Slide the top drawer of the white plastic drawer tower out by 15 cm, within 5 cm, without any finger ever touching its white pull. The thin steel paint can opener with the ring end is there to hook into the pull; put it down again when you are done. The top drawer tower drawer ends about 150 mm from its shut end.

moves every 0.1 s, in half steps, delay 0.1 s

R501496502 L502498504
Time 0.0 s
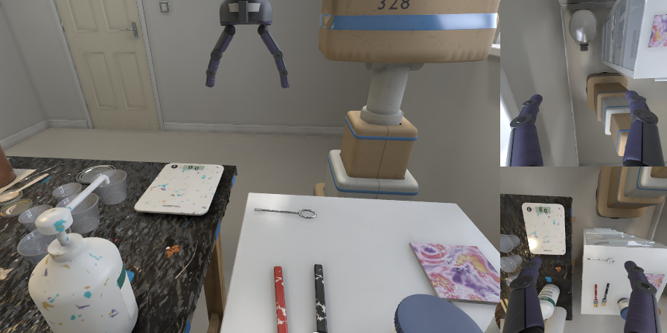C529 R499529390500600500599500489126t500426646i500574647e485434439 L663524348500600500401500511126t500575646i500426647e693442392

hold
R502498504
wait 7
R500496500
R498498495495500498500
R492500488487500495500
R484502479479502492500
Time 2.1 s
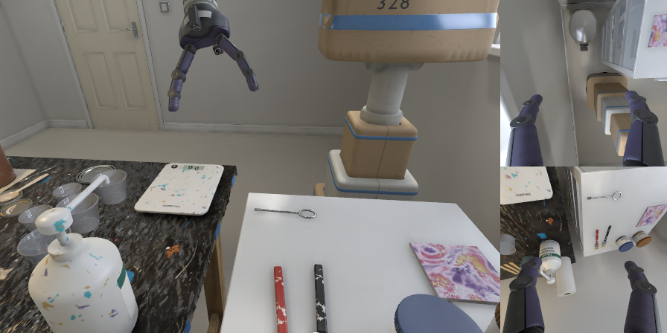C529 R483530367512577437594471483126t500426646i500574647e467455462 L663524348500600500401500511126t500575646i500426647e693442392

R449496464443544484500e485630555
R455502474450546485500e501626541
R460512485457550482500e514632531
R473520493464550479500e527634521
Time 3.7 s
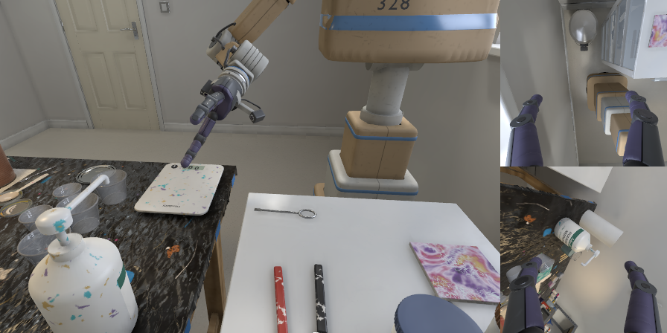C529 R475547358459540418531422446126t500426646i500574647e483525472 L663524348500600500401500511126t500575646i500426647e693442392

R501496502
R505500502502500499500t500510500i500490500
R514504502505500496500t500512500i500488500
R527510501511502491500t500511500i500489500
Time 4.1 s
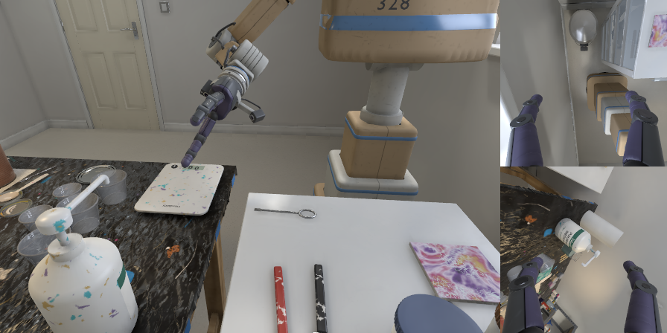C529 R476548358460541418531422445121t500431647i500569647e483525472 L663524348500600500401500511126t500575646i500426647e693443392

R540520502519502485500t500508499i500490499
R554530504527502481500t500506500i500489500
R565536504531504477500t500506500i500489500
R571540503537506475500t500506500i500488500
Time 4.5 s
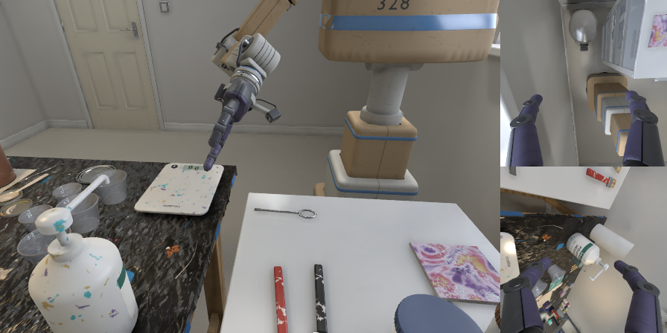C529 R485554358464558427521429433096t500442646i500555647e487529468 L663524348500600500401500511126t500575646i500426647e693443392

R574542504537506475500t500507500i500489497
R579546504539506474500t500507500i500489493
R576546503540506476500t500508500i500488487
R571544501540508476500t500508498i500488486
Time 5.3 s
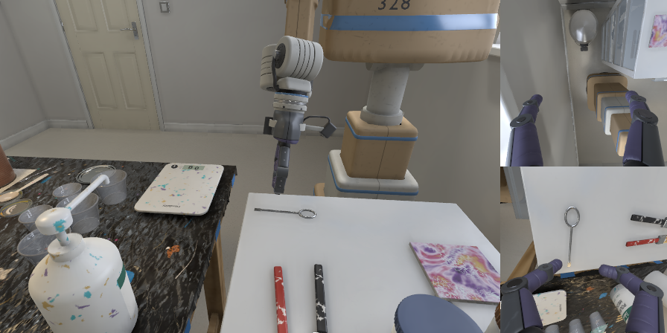C529 R513575360487596475493473404052t500461640i500529631e530540438 L663524348500600500401500511126t500575646i500426647e693442392

R524538500534508483500t500510492
R519530503527506486500t500506497i500499500
R512518501516504491500t500498504i500494498
R507510501511502495500t500494504i500499500
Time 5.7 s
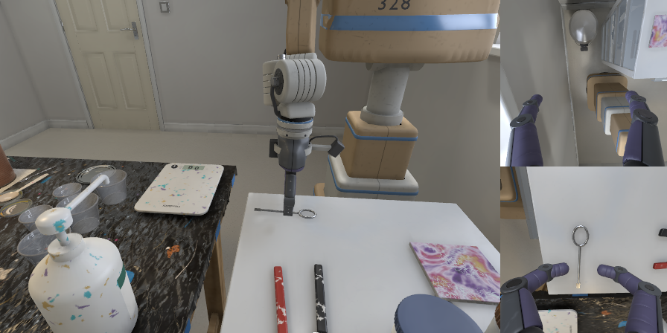C529 R518583360499600497486497401039t500471631i500527631e530534428 L663524348500600500401500511126t500575646i500426647e693442392

Rt500500498
R500498504t500503496i500502501
hold
Rt500503499
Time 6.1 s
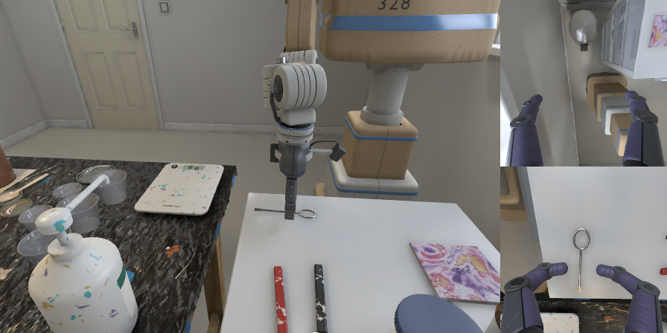C529 R519585360500600501485501401038t500470631i500526631e529532425 L663524348500600500401500511126t500575646i500426647e693442392

hold
hold
R500496504
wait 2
R501496502
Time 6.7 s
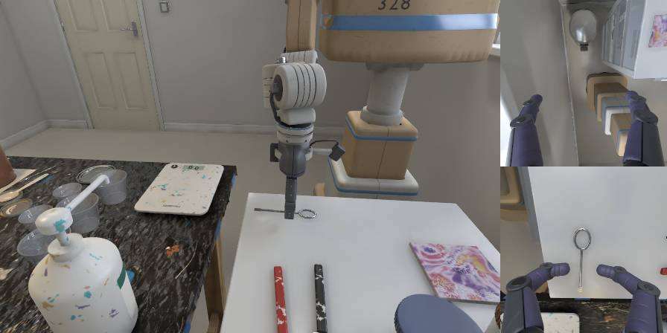C529 R519584360500600501485500401037t500472630i500526631e530532426 L663524348500600500401500511126t500575646i500426647e693442392

hold
Rt500505500i500495500
R504498505
R509500505i500495500
R511500506t500503500i500495500
R511500506
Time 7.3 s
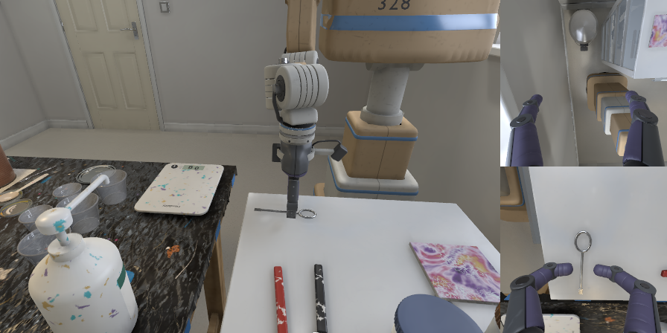C529 R520585361500600501485501401027t500477630i500521631e530532426 L663524348500600500401500511126t500575646i500426647e693442392

R509500505t500502500
R506504504t500503500
R502506504499502498500t500500499i500497499
R500508504t500500499i500499500
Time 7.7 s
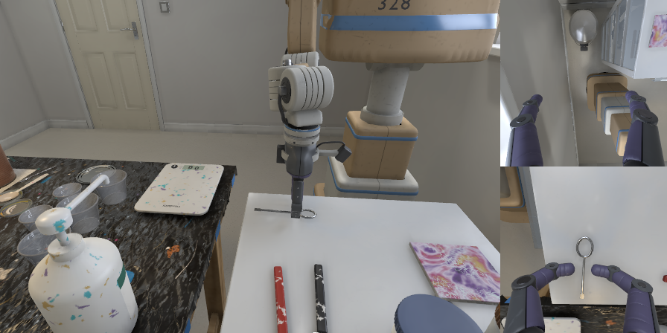C529 R522586361500600501485501401021t500480630i500518631e531533427 L663524348500600500401500511126t500575646i500426647e693442392

R499508503t500501499i500497499
R499510503t500502500i500501500
R501508502
R502508504
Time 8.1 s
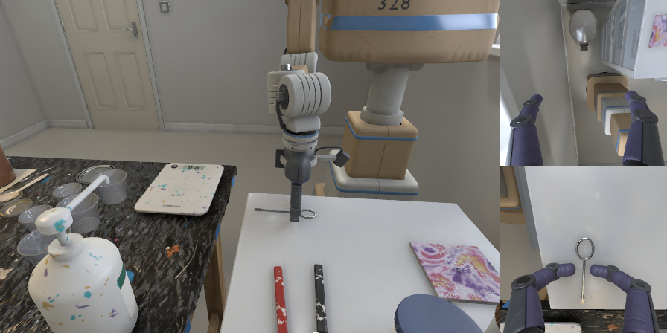C529 R522589361500600500484500401019t500481630i500517630e530533427 L663524348500600500401500511126t500575646i500426647e693442392

R501508502
R501508502
R499496503
Rt500500501i500501501
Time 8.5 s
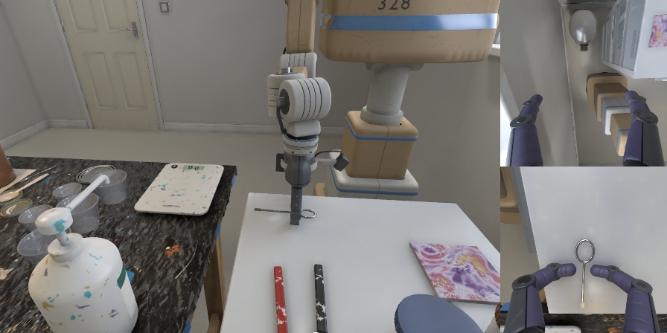C529 R522590361500600500484500401019t500482629i500517630e530533427 L663524348500600500401500511126t500575646i500426647e693442392

R501498502
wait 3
Rt500501501i500500501
Rt500505500i500496500
hold
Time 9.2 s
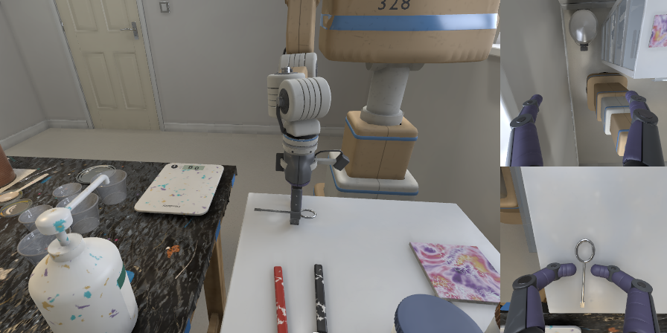C529 R522590361500600500484500401019t500482630i500518630e530533427 L663524348500600500401500511126t500575646i500426647e693442392

Rt500504500i500495500
R499500503t500503500i500496500
Ri500496500
Rt500502501i500496501
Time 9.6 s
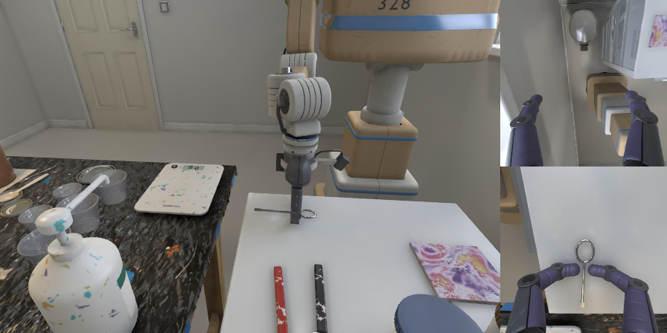C529 R522590361500600500484500401009t500487630i500513630e530533427 L663524348500600500401500511126t500575646i500426647e693442392

Rt500503501i500496501
Rt500503501i500496501
Rt500504500i500495500
Rt500504500
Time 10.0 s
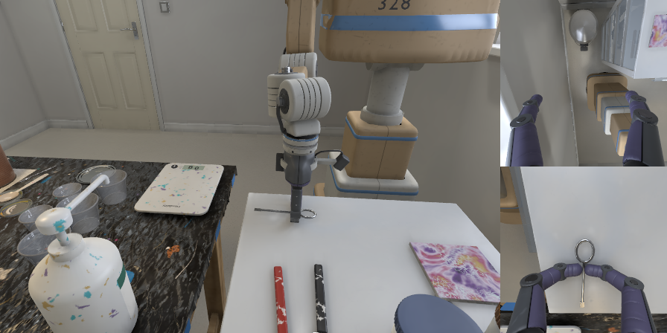C529 R522590361500600500484500401001t500491630i500508630e530533427 L663524348500600500401500511126t500575646i500426647e693442392

Rt500499500i500500501
Rt500500499i500497498
Rt500502498i500495497
hold
R498498505500494500500
R497498508500488500500
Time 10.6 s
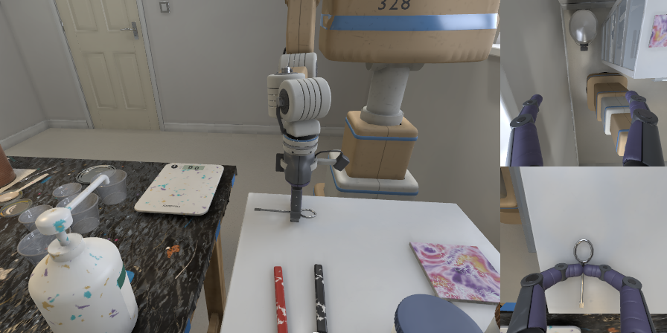C529 R522590361500600500484500401000t500492629i500507630e530533427 L663524348500600500401500511126t500575646i500426647e693442392

R494500511500480500500
R492500512500470500500
R489500514500464500500
R489500516500464500500
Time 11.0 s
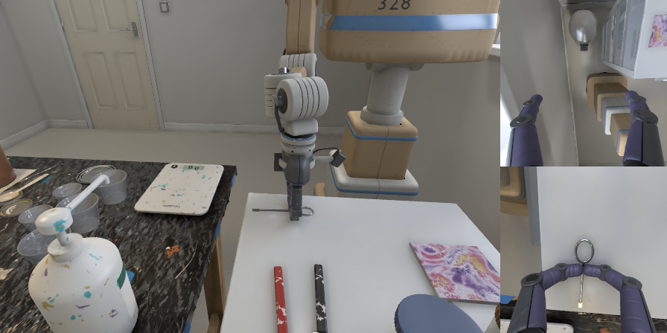C529 R521590363500600500500500400000t500492629i500507630e530534428 L663524348500600500401500511126t500575646i500426647e693442392

R489500516500464500500
R489500516500464500500
R489500516500464500500
R489500516500464500500
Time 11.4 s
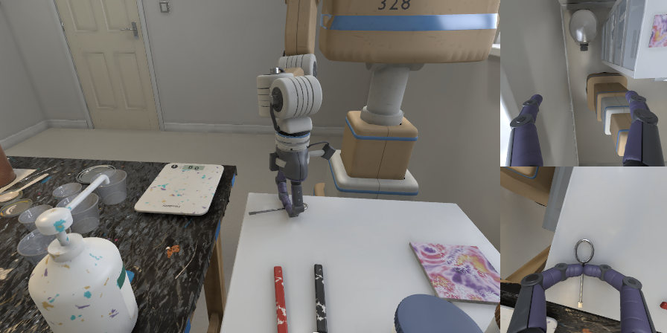C529 R518590365500600500526500403000t500492629i500507630e529535429 L663524348500600500401500511126t500575646i500426647e693442392

R489500516500464500500
R489500516503462501500
R489500516503462501500
R489500514500464500500
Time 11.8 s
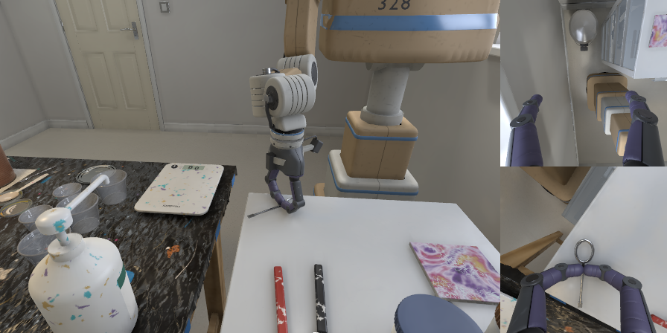C529 R516590368500600500551500414000t500492629i500507630e529535430 L663524348500600500401500511126t500575646i500426647e693442392

R489500516500464500500
R489500516500464500500
R489500516500462500500
R489500516500462500500
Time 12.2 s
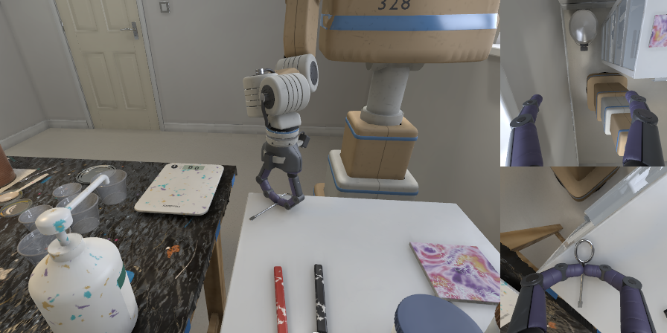C529 R514590370500600500571500430000t500492629i500507630e529535430 L663524348500600500401500511126t500575646i500426647e693442392

R489498516502464499500
R488498516502464499500
R489500516500464500500
R489500516500464500500
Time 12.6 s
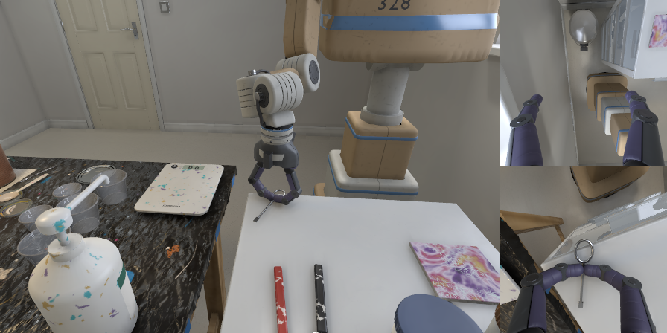C529 R512590372500600500588500452000t500492629i500507630e530535430 L663524348500600500401500511126t500575646i500426647e693442392

R489498516500464500500
R489498516500462500500
R491498515501466502500
R492498512501476502500
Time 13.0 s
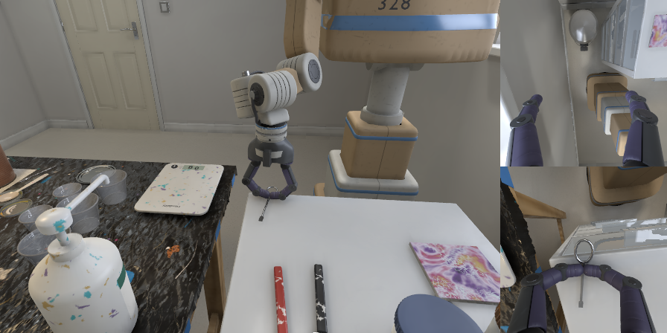C529 R510590375500600500597500477000t500492629i500507630e531535429 L663524348500600500401500511126t500575646i500426647e693442392

R495498509500486500500
hold
hold
R499496503t500501500i500497499
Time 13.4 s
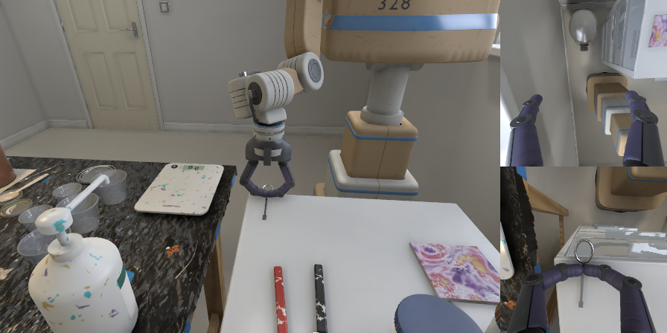C529 R509590376500600500599500489000t500492629i500507630e531535429 L663524348500600500401500511126t500575646i500426647e693442392

R498494505501500502500i500499500
R500492509499500507500t500499500i500501500
R502492514498500514500t500496500i500504500e513516525
R503492521495500518500t500494500i500507500e513522534
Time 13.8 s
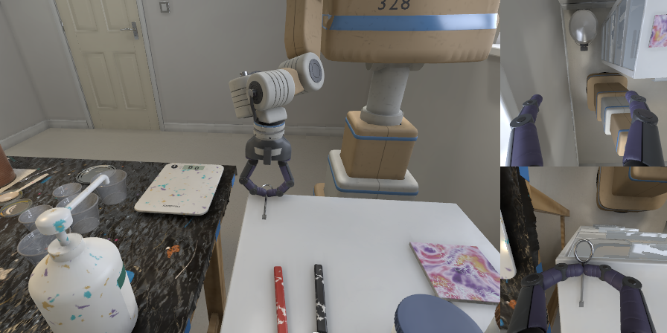C529 R508590377498600500599502489000t500491630i500507630e532535430 L663524348500600500401500511126t500575646i500426647e693442392

R502492523495498518500t500482500i500518500e511520535
R502494523497500517500t500485500i500517500e506518532
R503496521497500517500t500489500e499518533
R500498515495500518500e488514532
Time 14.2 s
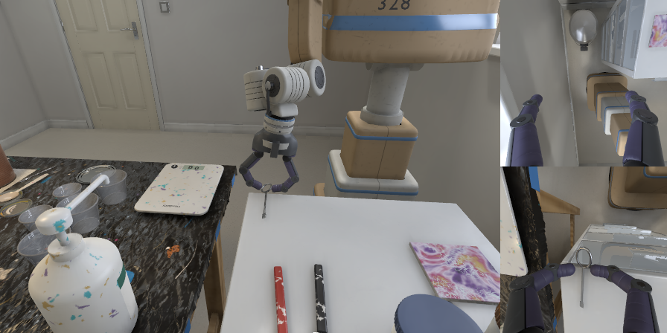C529 R509589381485599497598515489027t500477630i500520630e536540438 L663524348500600500401500511126t500575646i500426647e693442392

R500500511495500518500e477510528
R501502506496500515500t500499501e469506523
R502506504496500515500
R502508504
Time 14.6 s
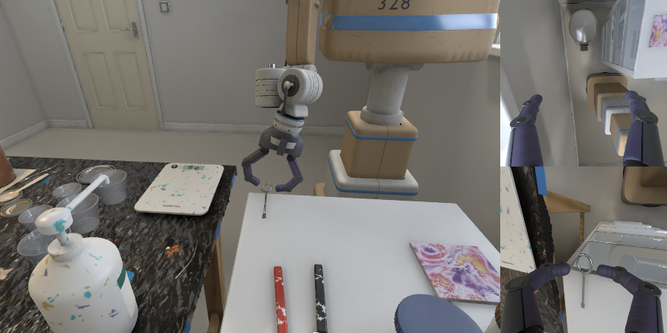C529 R509589383472596493596527488037t500473630i500526630e532543444 L663524348500600500401500511126t500575646i500426647e693442392

R502506504
R501502502
hold
hold
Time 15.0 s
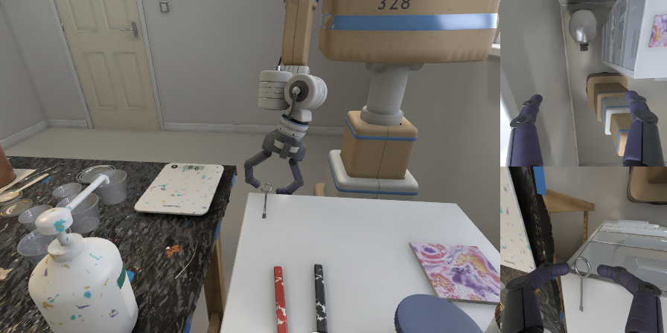C529 R509591383468595492594531488037t500472631i500526630e529543446 L663524348500600500401500511126t500575646i500426647e693442392

Rt500506499i500495500
hold
hold
Rt500503500i500496500
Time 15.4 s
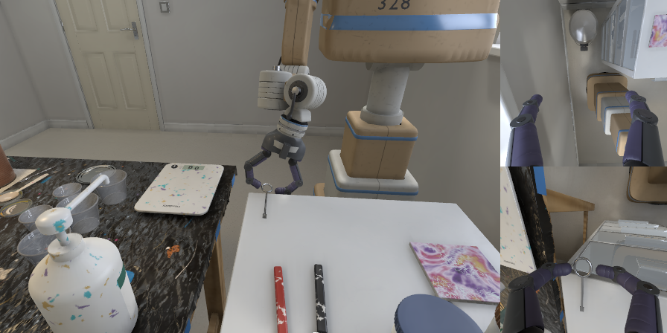C529 R509591383468595492594531488030t500476630i500524630e529543446 L663524348500600500401500511126t500575646i500426647e693442392

Ri500496500
Ri500496500
Rt500503500i500496500
Rt500503500i500496501
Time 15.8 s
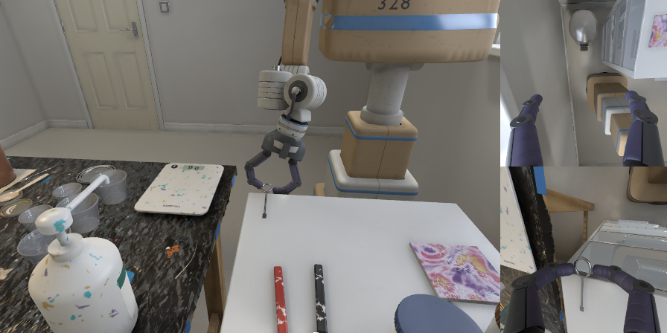C529 R509591383468595492594531488023t500479630i500519630e529543446 L663524348500600500401500511126t500575646i500426647e693442392

Rt500504500i500496501
Rt500504500i500495500
Ri500495500
Rt500503500i500495500
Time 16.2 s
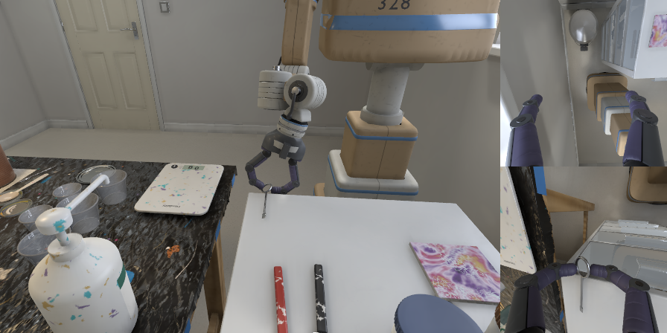C529 R509591383468595492594531488015t500483630i500515631e529543446 L663524348500600500401500511126t500575646i500426647e693442392

Rt500503500i500495500
Rt500504500i500495500
Rt500504500i500495500
Rt500504500i500495500
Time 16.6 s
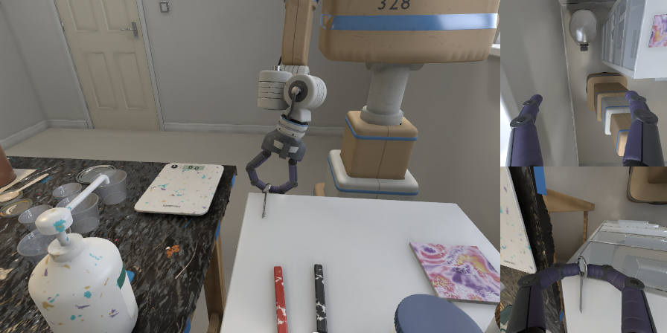C529 R509591383468595492594531488005t500487630i500509631e529543446 L663524348500600500401500511126t500575646i500426647e693442392

Rt500504500
Rt500504500
Rt500505500
Rt500501499i500497498
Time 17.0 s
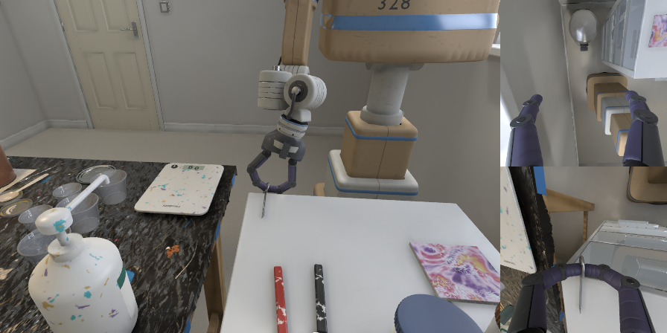C529 R509591383468595492594531488000t500491631i500505631e529543446 L663524348500600500401500511126t500575646i500426647e693442392

Rt500501498i500495497
Rt500501498
hold
R501496502t500503498i500495497
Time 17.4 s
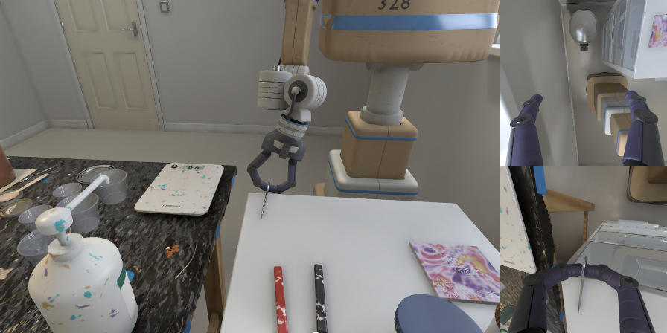C529 R509591383468595492594531488000t500492630i500503630e529543446 L663524348500600500401500511126t500575646i500426647e693442392

R500488500t500504497i500494496e500502500
R499478498498498496500t500504498i500494497e508502499
R494476492496498482500e522496486
R489480481497500469500i500494497e529488467
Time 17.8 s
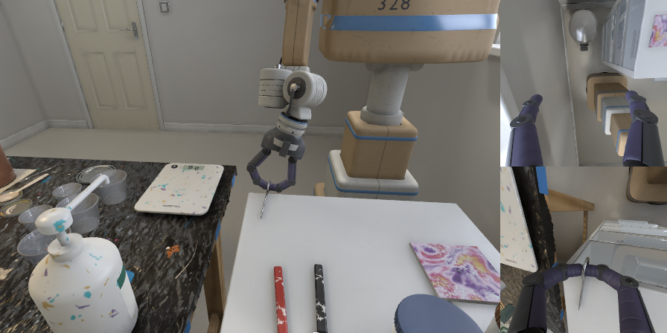C529 R509589383469595492595530488000t500492630i500504630e530544446 L663524348500600500401500511126t500575646i500426647e693443392

R487488475496500462500t500504498i500494497e525482454
R492496477494500463500i500495497e514478452
R502502486497500477500t500502499i500497498
R512504497t500500499i500499499
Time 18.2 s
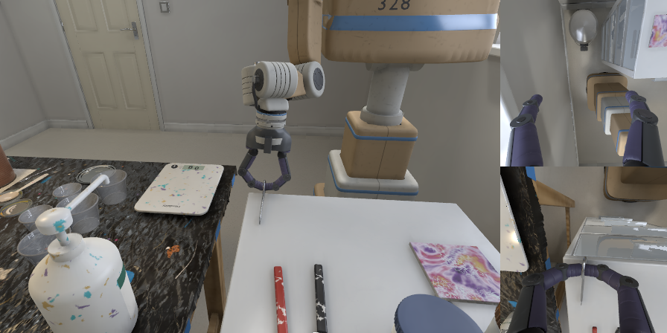C529 R507587378495599489599503488000t500493630i500503630e536540438 L663524348500600500401500511126t500575646i500426647e693442392

R507502501t500497499i500503499
R501500502498500501500t500493500i500509500
R495502502t500491501i500513501
R493502503t500493501
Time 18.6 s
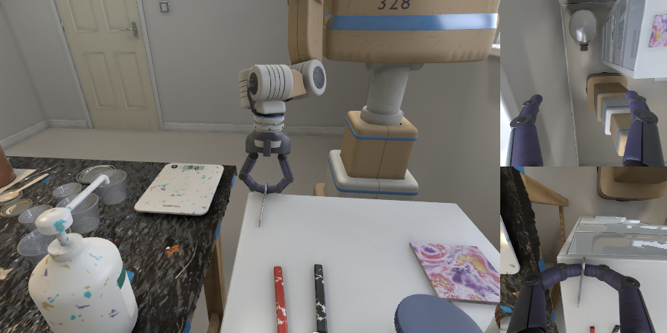C529 R508588377498599488599500488000t500490629i500506630e536540438 L663524348500600500401500511126t500575646i500426647e693442392

R495504504t500497500
R497504503i500502500
hold
Rt500501500
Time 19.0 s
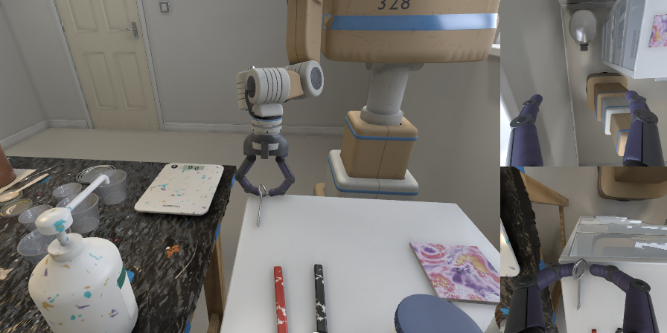C529 R507590377498599488599500488016t500483630i500516631e534540438 L663524348500600500401500511126t500575646i500426647e693442392

Ri500499500
hold
Rt500505500i500495500
Ri500495500
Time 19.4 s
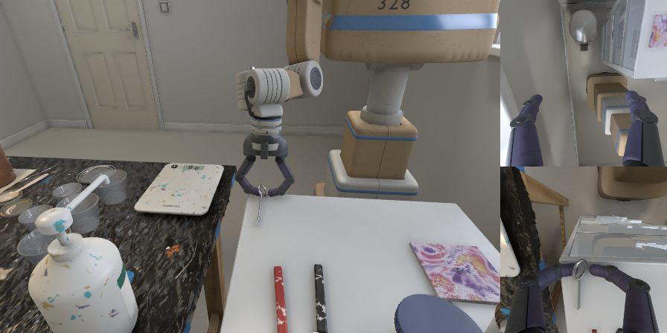C529 R507590377498599488599500488014t500484630i500515631e534540438 L663524348500600500401500511126t500575646i500426647e693442392

Ri500495500
Rt500503500i500495500
Rt500503500i500495500
R501498502t500503500i500495500
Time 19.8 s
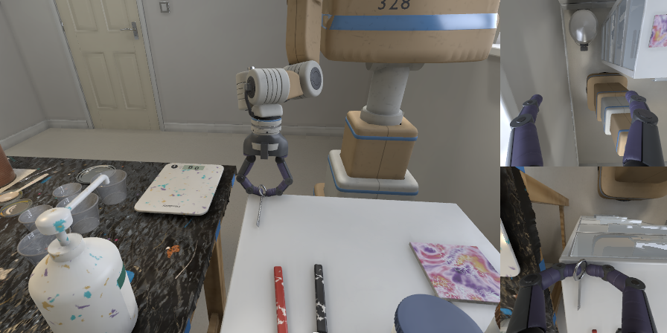C529 R507590377498599488599500488004t500489630i500510631e534540438 L663524348500600500401500511126t500575646i500426647e693442392

Rt500504500i500495500
R499500503t500504500i500499500
Rt500500499i500497498
Rt500501498i500494496
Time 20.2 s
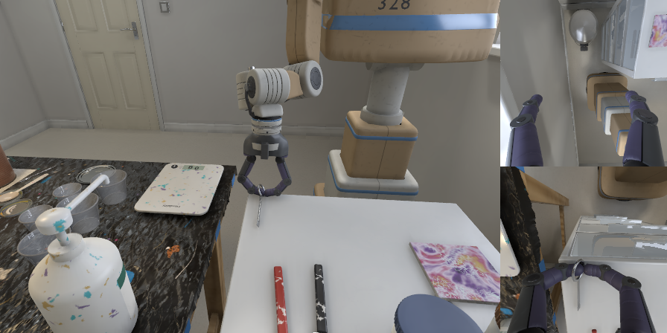C529 R507590377498599488599500488000t500492630i500507631e534540438 L663524348500600500401500511126t500575646i500426647e693442392

R502498504
Rt500503498
hold
hold
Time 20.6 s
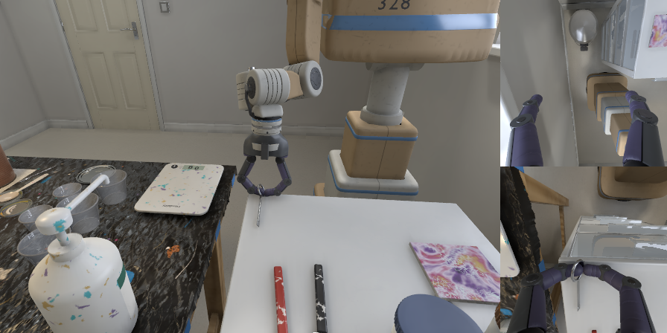C529 R507590377498599488599500488000t500491630i500506630e534540439 L663524348500600500401500511126t500575646i500426647e693442392

R501492502t500505498i500492496
R499484503t500505497i500491495
R498478501
R501474502t500506496i500489493
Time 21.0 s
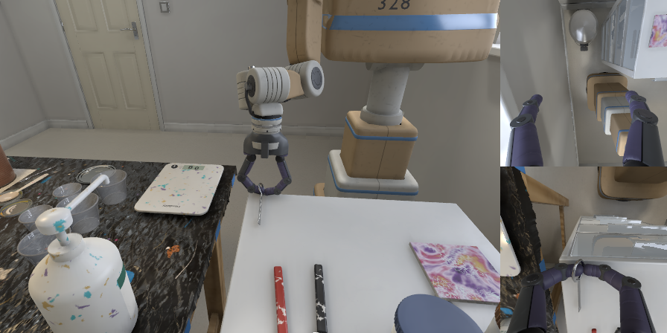C529 R507589377498599488599500488000t500492630i500506631e535540438 L663524348500600500401500511126t500575646i500426647e693442392

R501478502t500507496
R501484502i500488492
R501490502t500508495i500487491
hold
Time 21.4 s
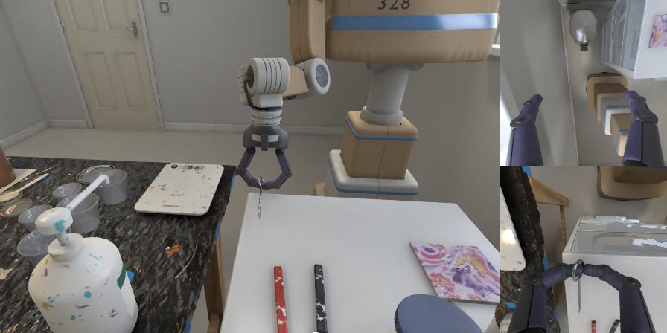C529 R507585377498599488599500488000t500492630i500506631e538539436 L663524348500600500401500511126t500575646i500426647e693442392

Ri500486491
Rt500509494i500485490
hold
Rt500510493i500483488e494502505
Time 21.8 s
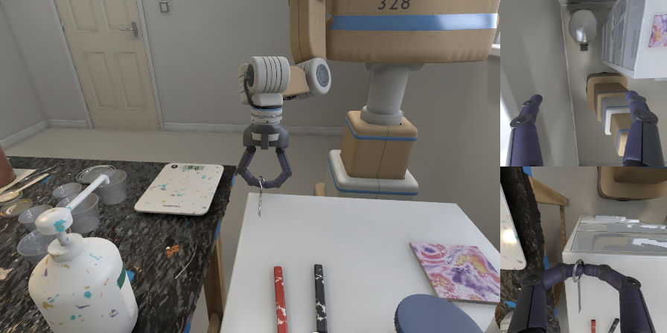C529 R507584377498599488599500488000t500492630i500506631e538539436 L663524348500600500401500511126t500575646i500426647e693442392

Re490508513
Re489510516
Rt500511492i500481486e492508517
R499496507496494502500
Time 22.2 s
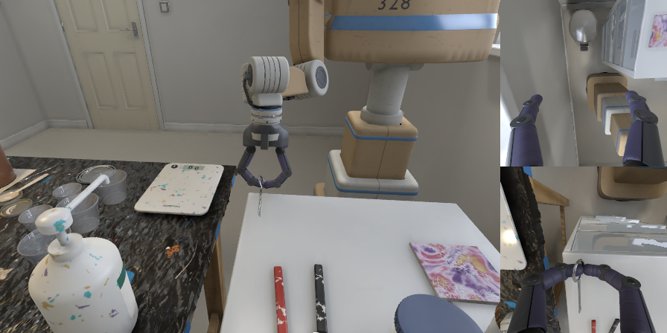C529 R507584377498599488599500488000t500492630i500506631e537540438 L663524348500600500401500511126t500575646i500426647e693442392

R499496512492486506500
R497494519486478508500t500513491i500480484
R498494525482468513500
R495494533478458519500i500478483
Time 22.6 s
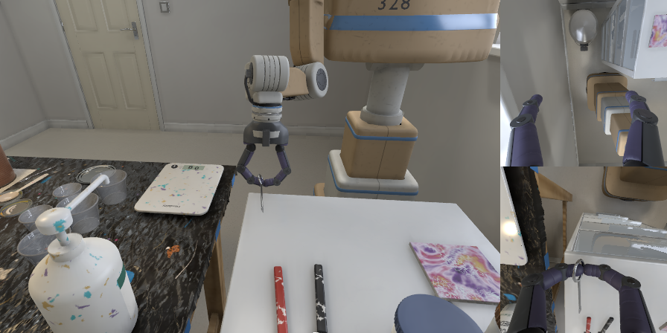C529 R507584379496598482600503497000t500492630i500506631e539542442 L663524348500600500401500511126t500575646i500426647e693442392

R495496537475454522500
R495496537476454524500
R493498538477454528500
R490502537481454530500
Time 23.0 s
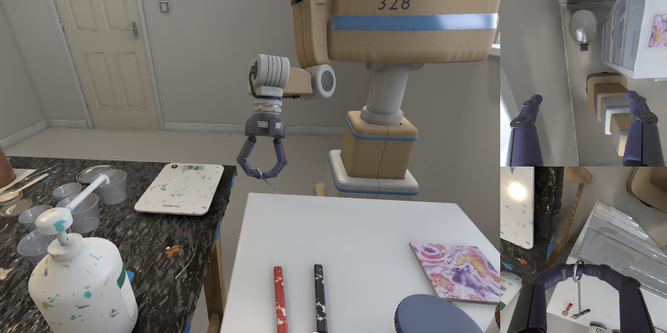C529 R506583385490592463594521527000t500492630i500506631e547545454 L663524348500600500401500511126t500575646i500426647e693442392

R488506536483456532500e405514645
R492512536488454532500e367490673
R499518538490454531500e380466654
R500524530490462526500e429462606
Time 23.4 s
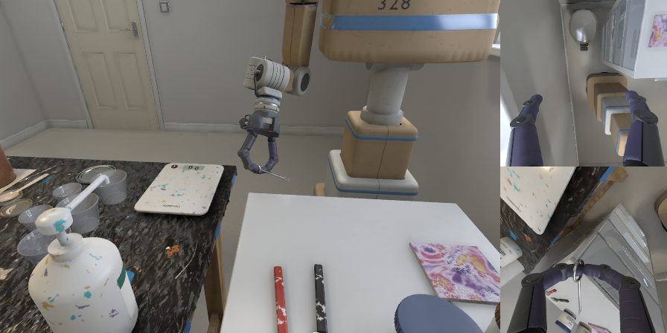C529 R503585392484584448572546553000t500492630i500506631e530547482 L663524348500600500401500511126t500575646i500426647e693442392

R497530519493472523500
R494540507496480520500
R495544498497486512500
R495544494499492507500
